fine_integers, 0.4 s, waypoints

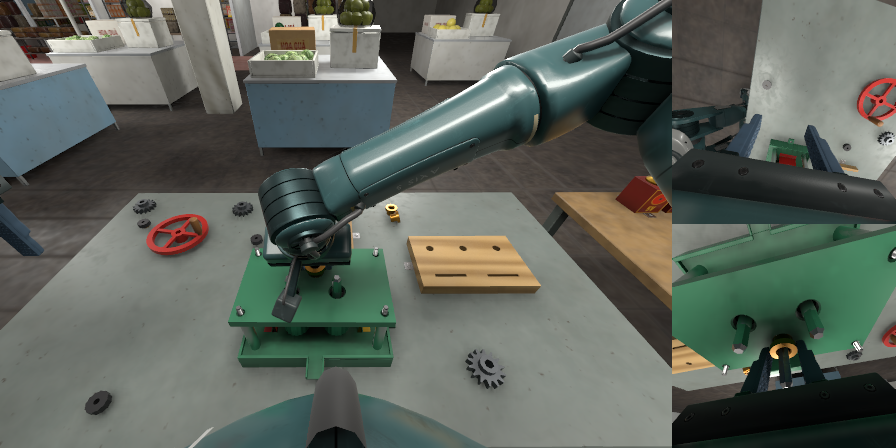R 399 36 971, 44 -1 -90, -1 100 -1, 35. L 299 381 1077, 0 1 -100, 100 2 0, 60. Base. Head 0 41. Camera 114 0 1308, 75 0 -66, 0 -100 0
39884,3553,97055,-208,26831,-159,3507,29898,38078,107679,-21901,-22355,-90,6029,0,0,0,1,7193

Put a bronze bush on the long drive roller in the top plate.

39920,3579,95997,-220,26852,-139,0,29889,38087,107677,-21901,-22357,-89,6029,-4,4,2,29,7199
